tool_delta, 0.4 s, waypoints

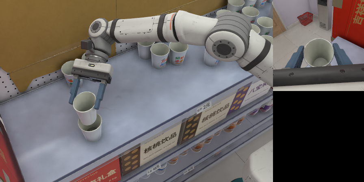R -150 647 483, -21 42 -88, -97 1 24, 65. Camera 833, 0 78 63, 100 0 0

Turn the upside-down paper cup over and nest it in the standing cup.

R466500515500500500499
